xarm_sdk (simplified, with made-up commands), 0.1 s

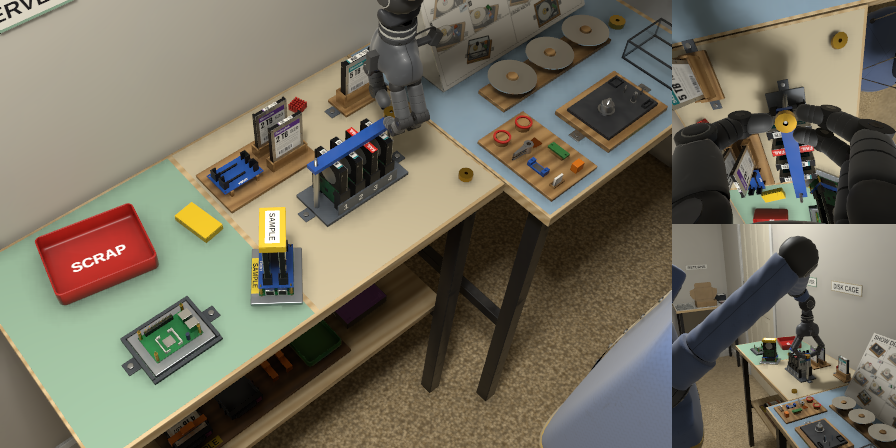R 697 49 125, 0 0 -100, -99 17 0, 25, tips 0 -25 158, 15 23 160, -15 23 160. Camera -95 732 1170, 50 -36 -79, -58 -81 0
arm.set_servo_cartesian([697.3, 48.7, 124.5, -179.8, 0.2, -99.7])
arm.set_gripper_position(140)
arm.move_thumb(0.0, -24.8, 158.4)
arm.move_index(15.2, 23.0, 159.8)
arm.move_middle(-15.2, 22.6, 159.6)

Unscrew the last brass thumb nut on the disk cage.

arm.set_servo_cartesian([697.0, 47.5, 123.3, -179.9, 0.2, -125.2])
arm.move_thumb(0.0, -24.7, 158.4)
arm.move_index(15.2, 23.1, 159.7)
arm.move_middle(-15.2, 22.7, 159.5)
